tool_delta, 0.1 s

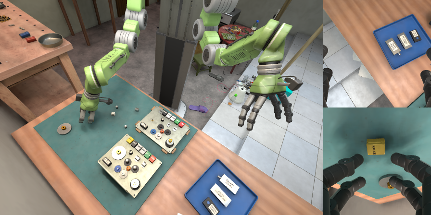R -309 623 403, -41 91 -9, 23 0 -97, 36, tips 18 -25 147, 18 26 147, -18 25 147, -18 -25 147. L 367 398 265, 15 77 -62, -97 0 -24, 126, tips 18 74 147, 18 -74 147, -18 -74 147, -18 74 147. Base. Camera 1518, 6 80 60, 100 -8 0

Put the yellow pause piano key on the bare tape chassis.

R505500509500500499501t500500500i500500500m500500500r500500500 L500500500 B500500500
